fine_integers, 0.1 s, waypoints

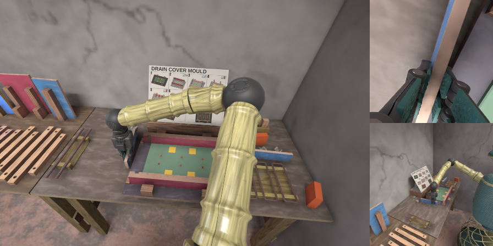R 636 64 806, -1 0 -100, 4 -100 0, 13. Base. Camera 117 -199 1492, 75 -1 -67, 1 -100 3
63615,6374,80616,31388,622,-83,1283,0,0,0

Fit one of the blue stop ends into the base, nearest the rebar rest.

63206,5950,86044,31394,620,-69,771,55,0,-3
